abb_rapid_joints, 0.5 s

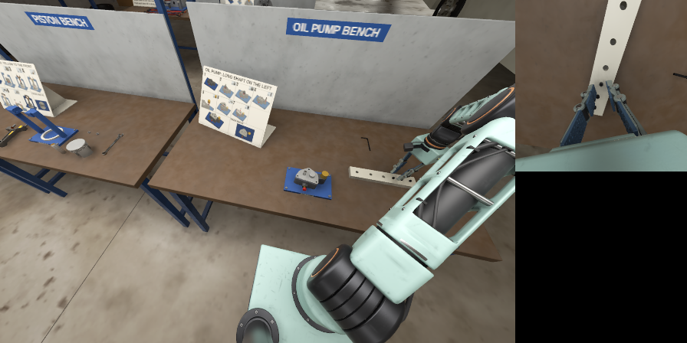R joints 37 53 4 71 -5 56 28, 540 -354 61, 0 -1 -100, 87 50 0, 26. Torso joints 396. Base. Camera -10 151 672, 56 13 -82, 22 -98 0
MoveAbsJ [37.2,53.5,4.4,70.5,-4.6,55.8,28.2], vmax, fine, tool0;
g_MoveTo 25.7;
Set_torso [395.8];
Set_base [0.0,0.0,0.0];

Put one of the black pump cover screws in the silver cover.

MoveAbsJ [37.2,55.6,4.3,70.3,-4.3,54.2,28.0], vmax, fine, tool0;
g_MoveTo 17.9;
